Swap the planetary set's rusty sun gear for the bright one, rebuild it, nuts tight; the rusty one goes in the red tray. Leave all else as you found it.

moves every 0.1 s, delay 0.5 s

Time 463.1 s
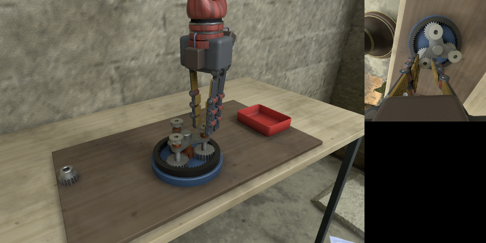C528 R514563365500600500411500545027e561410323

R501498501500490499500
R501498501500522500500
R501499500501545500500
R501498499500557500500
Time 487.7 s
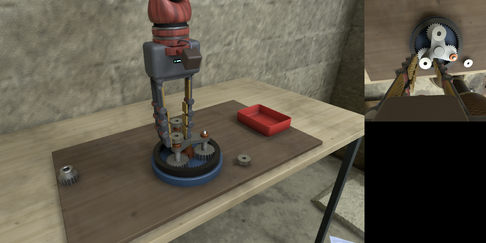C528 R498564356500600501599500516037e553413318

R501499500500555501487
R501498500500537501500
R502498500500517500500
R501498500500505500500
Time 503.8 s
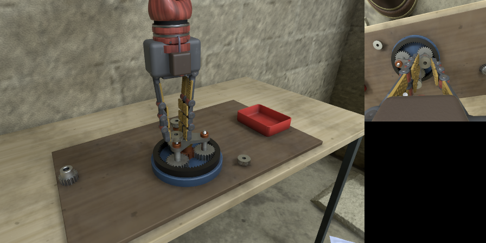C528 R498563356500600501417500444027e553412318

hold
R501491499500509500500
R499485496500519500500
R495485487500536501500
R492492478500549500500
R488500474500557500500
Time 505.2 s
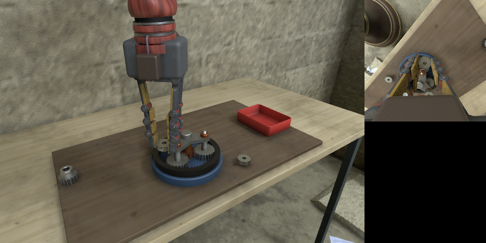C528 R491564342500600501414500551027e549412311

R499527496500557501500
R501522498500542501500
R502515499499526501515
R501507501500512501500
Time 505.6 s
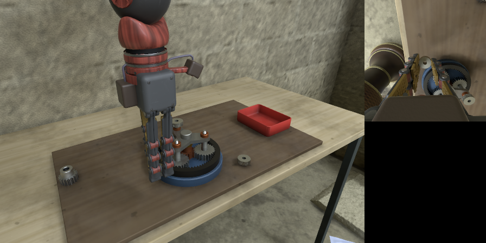C528 R489573336500600500469500595027e542418311

hold
R501499500
hold
hold
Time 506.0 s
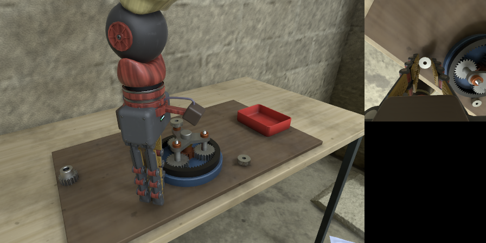C528 R488584335501600501535499593027e537425312

hold
hold
hold
hold
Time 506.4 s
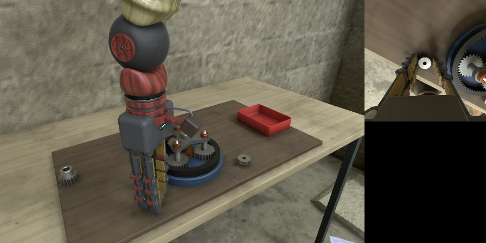C528 R488585335500600501542499591042e537426312

hold
R502498501
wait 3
R501490500
R501481500500503500500
R501470502500517500500
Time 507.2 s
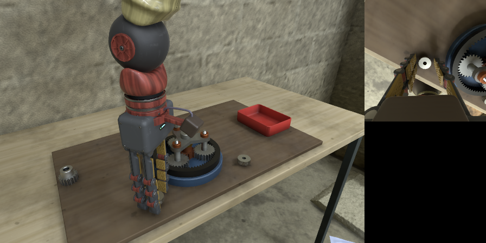C528 R488585335500600501542499591042e537425312

R503466503499533500500
R503464509499548501500
R505467514499555500500
R506470520499559500500
R506474524500559500500
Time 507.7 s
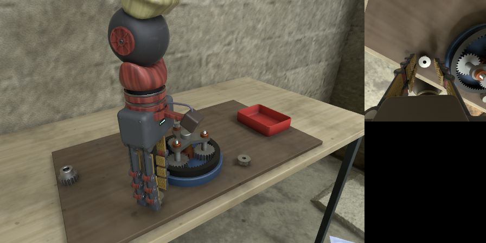C528 R488579335500600501549499587042e540421311

R508479527500559500500
R509482530500559500500
R510486532500559500500
R510489533500559500500
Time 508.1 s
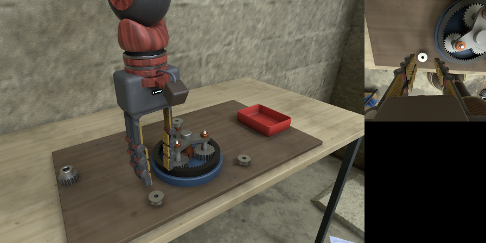C528 R489566340500600500594500533042e547414311

R510492534500559500500
R510494534500559500500
R509496534500559501500
R510499532500559501500
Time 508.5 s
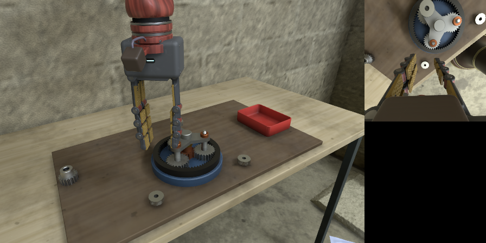C528 R492560350500600500593500463042e552411315

R509503527500559500500
R507505521500555500500
R503504511501536500500
R501501504501515500500
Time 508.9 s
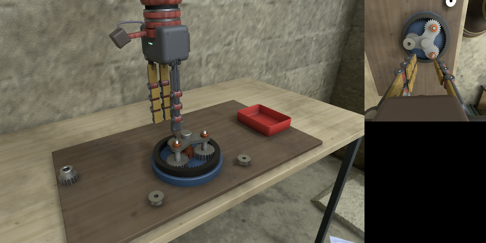C528 R495557365500600500527500404042e554412321

hold
R501498498
hold
R501498499500500500500
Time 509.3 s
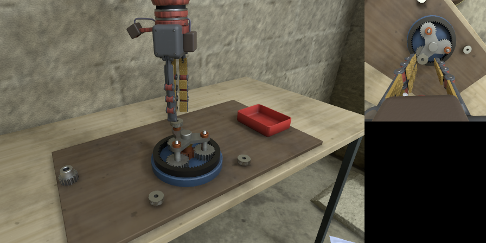C528 R498559374500600500460500408042e554414327

R501499500
R501503499
R501508499
R501511499
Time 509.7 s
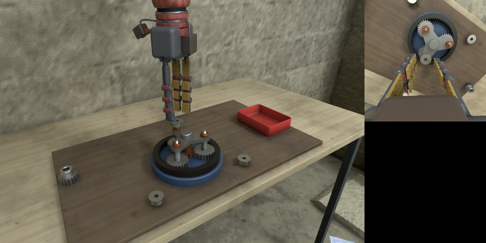C528 R498559374500600500455500411042e554414326

R501510499
R501506499
hold
hold
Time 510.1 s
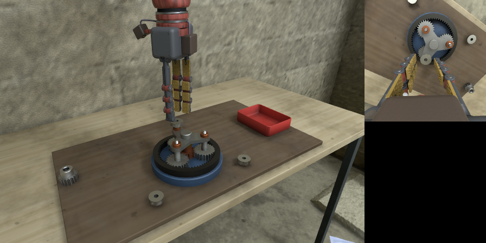C528 R498560374500600500455500411042e553415327

R501498500500500500476
hold
hold
hold
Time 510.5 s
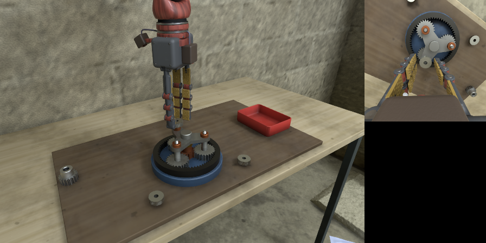C528 R498564374500600500455500411042e552417328

R501499499
hold
hold
hold
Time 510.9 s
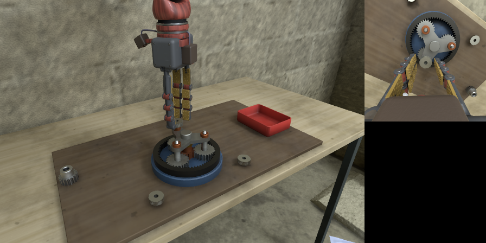C528 R498564374501600500455500411041e552417328

hold
hold
hold
hold
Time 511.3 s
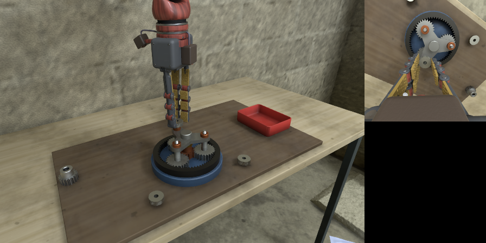C528 R498564374500600500455500411027e552417328

R502498500501477500500
R502498500501454500500
R502498500501441500500
R501498501501440500500
R501498501501439500500
R501498501501439500500
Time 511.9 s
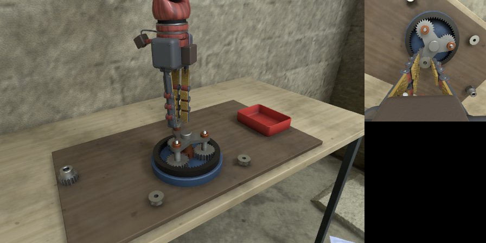C528 R498564374500600500456500410027e552417328

R501498501501439500500
R501498501501439500500
R501498501501439500500
R501498501501440500500
